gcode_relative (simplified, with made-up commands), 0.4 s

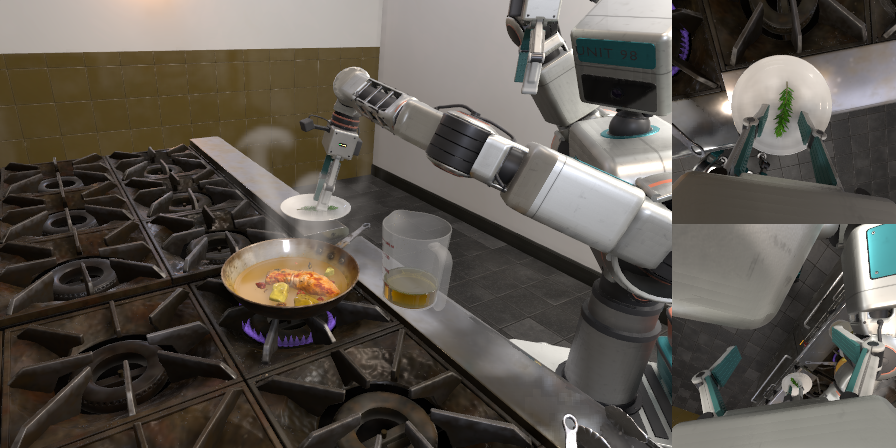R 338 54 327, 0 0 -100, 0 100 0, 144. L 745 28 39, 24 10 -97, 38 -92 0, 52. Camera 459 1070 465, 21 -89 -41, -97 -24 3

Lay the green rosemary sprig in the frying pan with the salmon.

T2 G91 G1 X0.9 Y1.0 Z-5.4
